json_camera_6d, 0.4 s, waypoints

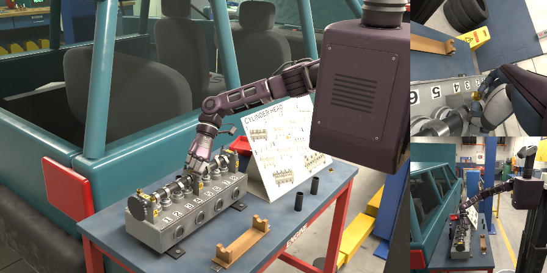R -24 111 1181, -32 85 41, -6 41 -91, 9, tips 15 24 91, 15 55 92, 6 36 62, -9 34 56, -18 33 50. Base. Camera 1559, 2 -91 -41
{"arm": {"position": [-0.024, 0.111, 1.181], "rotation": [0.944, 0.320, 0.082, -0.061, 0.413, -0.909], "gripper": 0.009, "thumb": [0.015, 0.024, 0.091], "index": [0.015, 0.055, 0.092], "middle": [0.006, 0.036, 0.062], "ring": [-0.009, 0.034, 0.056], "little": [-0.018, 0.033, 0.050]}, "base": [0.000, 0.000, 0.000]}

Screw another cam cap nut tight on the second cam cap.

{"arm": {"position": [-0.025, 0.111, 1.179], "rotation": [0.943, 0.322, 0.081, -0.063, 0.413, -0.909], "gripper": 0.002, "thumb": [0.015, 0.029, 0.091], "index": [0.015, 0.053, 0.092], "middle": [0.006, 0.036, 0.062], "ring": [-0.009, 0.034, 0.055], "little": [-0.018, 0.033, 0.050]}, "base": [0.000, 0.000, 0.000]}
